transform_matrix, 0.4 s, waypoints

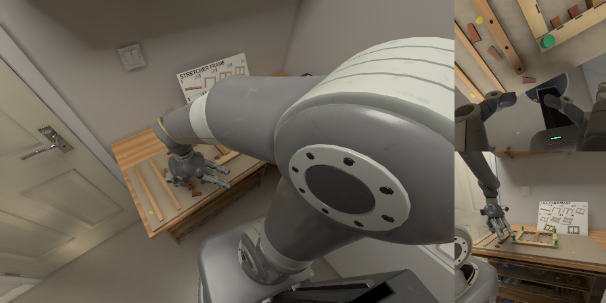R 352 134 106, -1 -2 -100, -26 -97 3, 47, tips 0 -36 158, 30 125 157, 0 35 160, -30 125 157. Camera 11 130 690, 59 -22 -78, -35 -94 0
matrix: 0.965 -0.260 -0.015 0.352 -0.261 -0.965 -0.023 0.134 -0.008 0.026 -1.000 0.106; gripper: 0.047; thumb: 0.000 -0.036 0.158; index: 0.030 0.125 0.157; middle: 0.000 0.035 0.160; ring: -0.030 0.125 0.157

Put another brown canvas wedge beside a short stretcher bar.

matrix: 0.963 -0.268 -0.009 0.352 -0.268 -0.963 -0.021 0.135 -0.003 0.023 -1.000 0.021; gripper: 0.048; ring: -0.030 0.124 0.157
